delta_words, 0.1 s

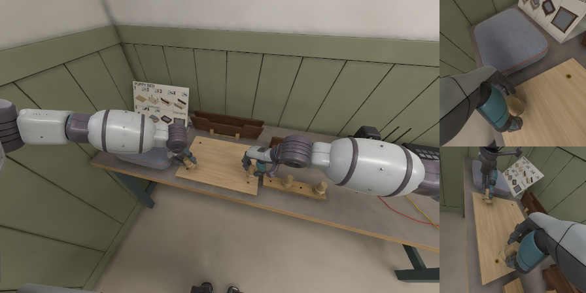R 150 566 376, 0 100 0, -58 0 82, 26, tips 22 35 152, 34 81 154, 9 81 154. L -173 636 475, 41 91 6, 89 -38 -26, 62, tips 21 -17 153, 34 -99 155, 9 -100 154. Base. Head 5 47. Camera 1529, 0 74 68, 100 0 0

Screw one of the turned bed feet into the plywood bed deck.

R up 1 close 15t503533488i497481494m499483493 L right 0 ccw 1 close 18t500490500i500510500m500510500 B500500500
